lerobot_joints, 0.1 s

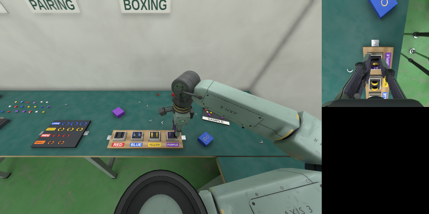R joints 87 104 -70 137 -66 93 -37, 516 -78 77, 0 0 -100, -100 0 0, 23. Torso joints 574. Base. Head 0 45. Camera 237 0 506, 71 0 -71, 0 -100 0
{"j1.pos": 87.2, "j2.pos": 103.7, "j3.pos": -70.0, "j4.pos": 137.3, "j5.pos": -66.0, "j6.pos": 93.2, "j7.pos": -36.8, "grip.pos": 19, "t1.pos": 574.0, "forward.pos": 0.0, "left.pos": 0.0, "turn_left.pos": 0.0, "pan.pos": -0.1, "tilt.pos": 45.0}

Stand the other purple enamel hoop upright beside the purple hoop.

{"j1.pos": 87.1, "j2.pos": 103.1, "j3.pos": -71.4, "j4.pos": 137.8, "j5.pos": -67.5, "j6.pos": 92.6, "j7.pos": -36.9, "grip.pos": 18, "t1.pos": 574.0, "forward.pos": -0.1, "left.pos": 0.0, "turn_left.pos": 0.0, "pan.pos": -0.1, "tilt.pos": 44.9}
